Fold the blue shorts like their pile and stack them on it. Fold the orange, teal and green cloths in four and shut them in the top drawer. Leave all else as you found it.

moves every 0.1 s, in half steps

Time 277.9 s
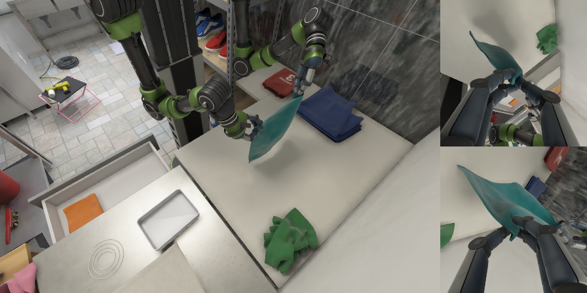C555 R524642373568564536513441580000t500494645i512505647m488505647e431645408 L563628405478588457503457410000t500507645i512494648m488503644e520645476

R462478516475522503500 L477524517503492512500
R464478518476524502500 L477524517503492512500
R464480518476526502500 L475524516503492512500
R465478519477526500500 L475524516502492514500
R467480517479526501500 L475522516502492514500
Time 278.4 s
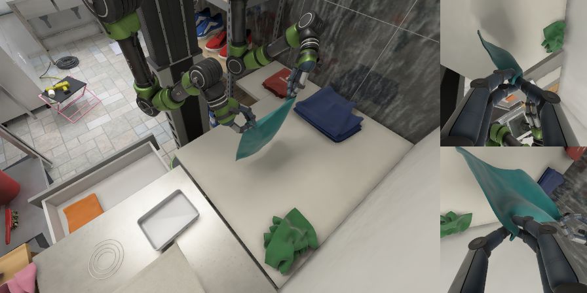C555 R517638376571569513528455585000t500495645i512506647m488505647e423645414 L558633408473586458511459409000t500507645i512494647m488503644e513645480

R472482516483522499500 L477518513501494511500
R477486513486518499500 L481514511501496508500
R485490509491512498500 L487510507
hold
hold
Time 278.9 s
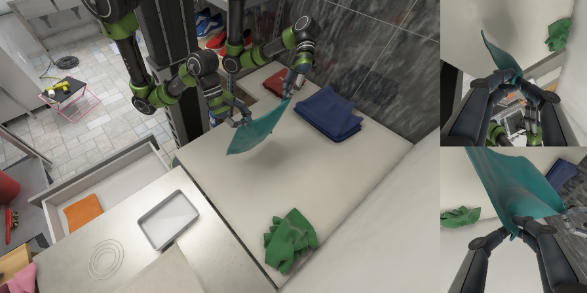C555 R514636378573569501536461585000t500495645i512506647m488505647e418645415 L556636409470585457515460410000t500507645i512494647m488503644e508645482

hold
hold
hold
hold
hold
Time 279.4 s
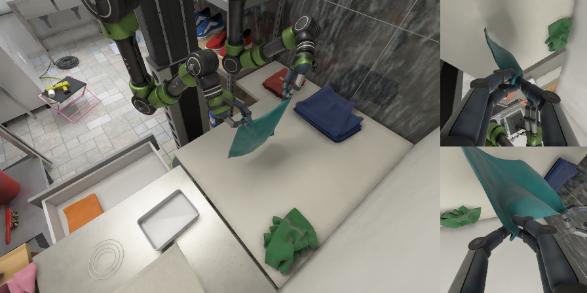C555 R514636378573569501536461585000t500495645i512506647m488505647e417645415 L556636409470585457515460410000t500507645i512494647m488503644e508645482

R498500503
hold
hold
hold
hold
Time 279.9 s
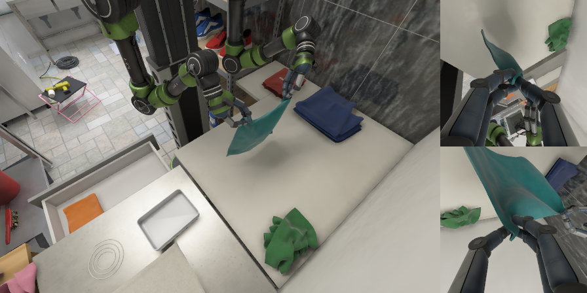C555 R514636378573569501536461585000t500495645i512506647m488505647e417645416 L556636409470585457515460410000t500507645i512494647m488503644e508645482

R498500503 L499500502
R499510502499498502500 L499510502
R499524502499498504500 L499524502
R497542500500496507500 L497542500
R497554500498492509500 L497556500
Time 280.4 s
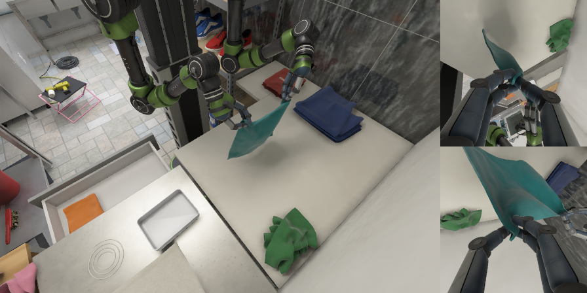C555 R514640378571571502536462585000t500495645i512506647m488505647e416645416 L556640409470585457515460410000t500507645i512494647m488503644e506645483

R500562497495488509500 L500564497503498500500
R505564494493484512500 L504564495
R512562484490480513500 L511564486506498499500
R520560475487478513500 L518562476507498500500
R526558467486476512500 L524560468507498500500
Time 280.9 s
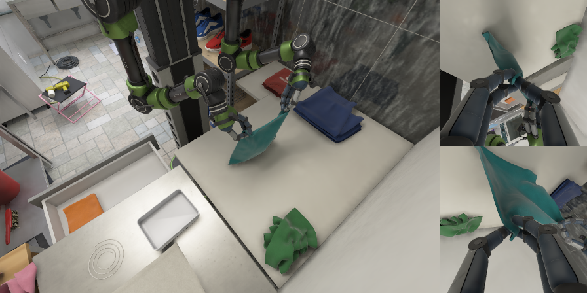C555 R516653375564576506528469591000t500495645i512506647m488505647e414645417 L558653407470586460516463409000t500507645i512494647m488503644e503645485

R529558462486474512500 L528558464507496500500
R528556461486474512500 L529556462507496500500
R526556462485472509500 L528556464507496500500
R525554464485472509500 L524556466507496500500
R524554466485470506500 L524554466507496500500
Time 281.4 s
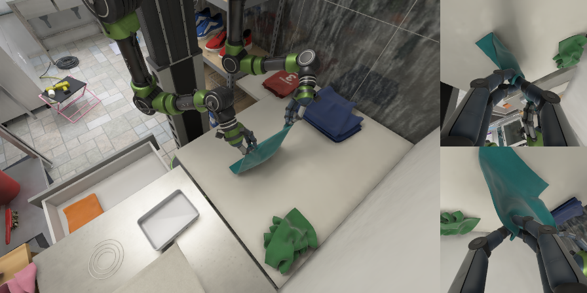C555 R522664368557581510512480597000t500495645i512506647m488505647e419645415 L564664399470588464519468407000t500507645i512494647m488503644e508645483

R527554465485470506500 L524554466506496502500
R527552465485470506500 L527552465506496502500
R527550465485470506500 L527550465506498502500
R527546465485468506500 L527548465507498500500
R527544465485468506500 L526544467507496500500
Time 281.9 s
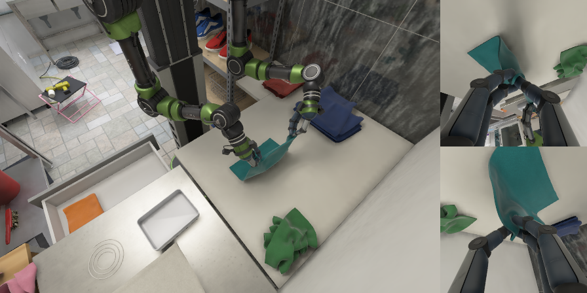C555 R527675361551585514491489599000t500495645i512505647m488505647e424645413 L569675392469589467521473406000t500507645i512494647m488503644e514645478

R524540466486468505500 L524540468
R523536467485468503500 L522536469504496501500
R522534469486468502500 L522534469504496501500
R522532469486468502500 L522532469506496502500
R523530470486470502500 L523530470506496502500
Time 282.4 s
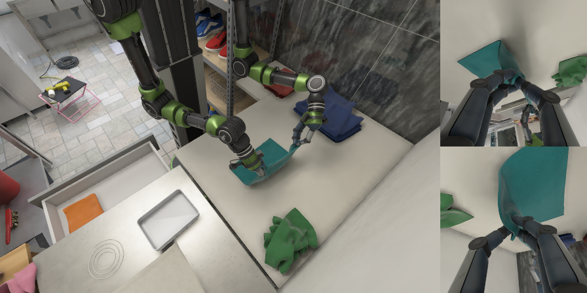C555 R532682354545588516470498595000t500495645i512505647m488505647e429645409 L574682386469590470524477406000t500507645i512494647m488503644e519645474

R520522475487474500500 L520524475504496501500
R515516481490480500500 L515516481
R507508488493486500500 L509508489503498500500
hold
hold
